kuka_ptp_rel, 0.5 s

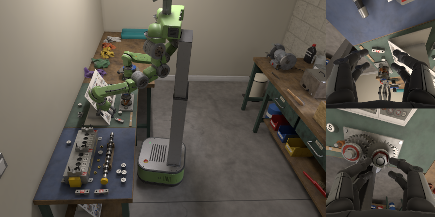R joints -29 -54 82 75 133 130 -130, 327 -58 962, 0 1 -100, 38 -92 -1, 38, tips 19 -27 146, 18 27 147, -18 27 146, -18 -27 147. L joints 42 -19 84 31 132 153 -114, 373 373 972, -9 -41 -91, 98 -21 0, 55, tips 19 36 146, 18 -36 146, -18 -35 146, -18 35 147. Torso joints 821. Base. Camera -120 1704 2023, 7 -81 -58, -99 -11 5

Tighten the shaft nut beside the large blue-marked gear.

R: PTP_REL {A1 0.37, A2 -0.22, A3 0.35, A4 -0.25, A5 0.16, A6 -0.18, A7 -6.93}
R: GRIP(26.5)
R: SET_thumb({thumb_x 0.0, thumb_y 7.7, thumb_z -0.1})
R: SET_index({index_x 0.0, index_y -9.2, index_z 0.0})
R: SET_middle({middle_x 0.0, middle_y -7.6, middle_z 0.0})
R: SET_ring({ring_x 0.0, ring_y 8.4, ring_z -0.1})
L: GRIP(55.5)
